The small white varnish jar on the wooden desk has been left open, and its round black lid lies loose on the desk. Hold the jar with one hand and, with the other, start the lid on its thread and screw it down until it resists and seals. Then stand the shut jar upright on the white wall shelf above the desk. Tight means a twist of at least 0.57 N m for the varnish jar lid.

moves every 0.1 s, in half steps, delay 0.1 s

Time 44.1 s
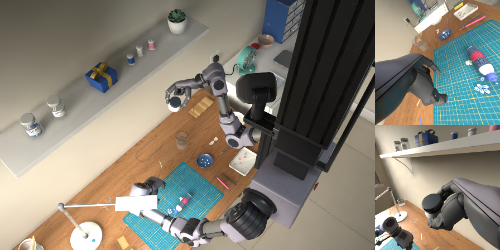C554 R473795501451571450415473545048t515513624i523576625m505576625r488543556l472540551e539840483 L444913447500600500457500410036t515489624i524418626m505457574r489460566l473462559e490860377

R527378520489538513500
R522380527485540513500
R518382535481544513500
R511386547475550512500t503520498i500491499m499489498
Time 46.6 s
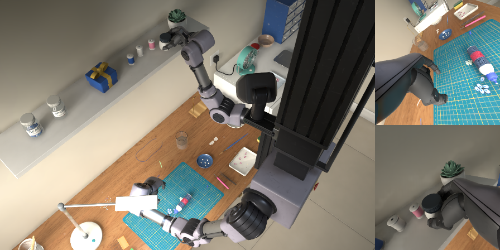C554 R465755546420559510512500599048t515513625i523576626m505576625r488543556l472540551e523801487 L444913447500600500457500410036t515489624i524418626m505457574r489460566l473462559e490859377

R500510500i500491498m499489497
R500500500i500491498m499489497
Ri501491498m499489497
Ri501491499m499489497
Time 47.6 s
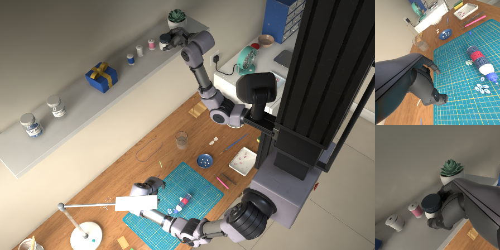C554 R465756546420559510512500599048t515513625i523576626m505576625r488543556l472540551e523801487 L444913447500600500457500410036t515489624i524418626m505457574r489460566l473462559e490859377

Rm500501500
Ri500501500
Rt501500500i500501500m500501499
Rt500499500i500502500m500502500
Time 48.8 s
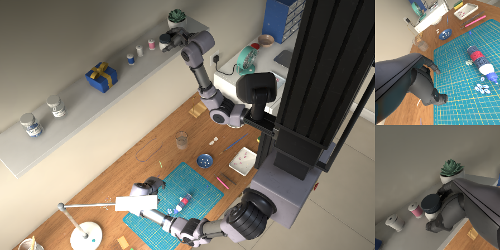C554 R466756546420559509512500599070t515504625i524589626m505589625r489540565l473538559e523801487 L444913447500600500457500410036t515489624i524418626m505457574r489460566l473462559e490859377

R542488497500500502500
R555486494500500504500
R567486490501500510500
R577488491503500516500
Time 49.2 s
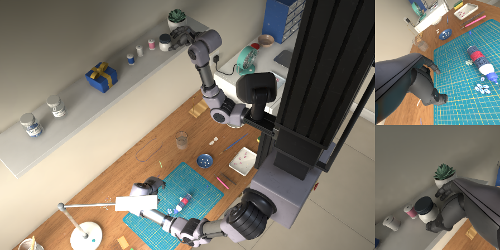C554 R475753545418556510512500599070t515504625i524589626m505589625r489540566l473538560e525803490 L444913447500600500457500410036t515489624i524418626m505457574r489460566l473462559e490859377

R577490491503500518500
R567492492501500516500
R557492494501500514500
R546494495501500512500
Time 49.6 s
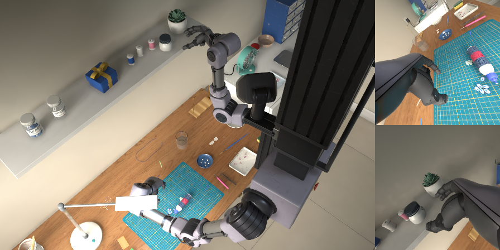C554 R490750543411545511512500599070t515504625i524589626m505589625r489540566l473538560e529809494 L444913447500600500457500410036t515489624i524418626m505457574r489460566l473462559e490859377

R528496496501500508500
R510500499
hold
R500500500
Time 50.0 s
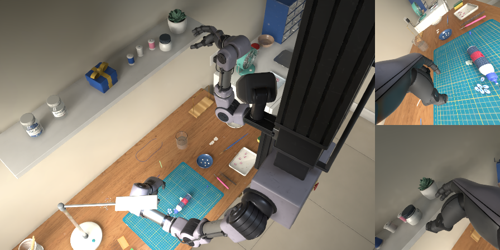C554 R495750542409541511512500599070t515504625i524589626m505589625r489540566l473538560e530810496 L444913447500600500457500410036t515489624i524418626m505457574r489460566l473462559e490859377

hold
hold
hold
hold
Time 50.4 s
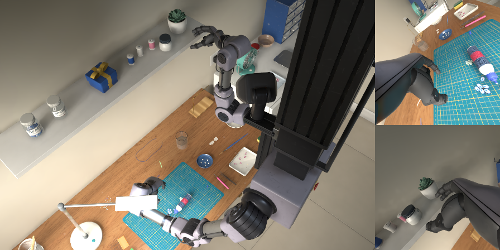C554 R495750542409541511512500599070t515504625i524589626m505589625r489540566l473538560e530810496 L444913447500600500457500410036t515489624i524418626m505457574r489460566l473462559e490859377

hold
hold
hold
hold
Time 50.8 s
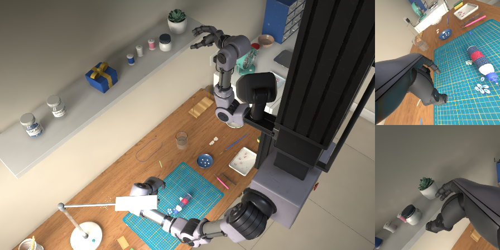C554 R495750542409541511512500599070t515504625i524589626m505589625r489540566l473538560e530810496 L444913447500600500457500410036t515489624i524418626m505457574r489460566l473462559e490859377

done
